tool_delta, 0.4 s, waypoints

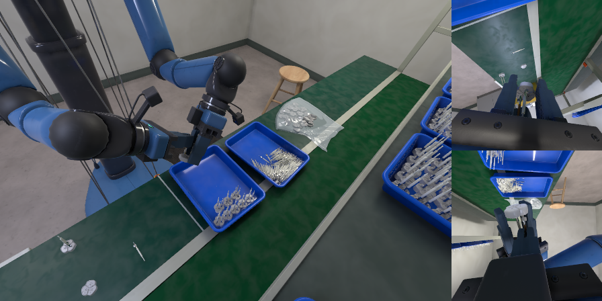R -60 371 352, 62 56 55, -74 19 65, 3. L -45 411 336, -35 76 -55, 37 -42 -83, 32. Camera 678, 7 75 66, 100 -10 0

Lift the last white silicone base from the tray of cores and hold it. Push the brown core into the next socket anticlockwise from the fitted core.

R506500500500500500497 L500500500500500500495
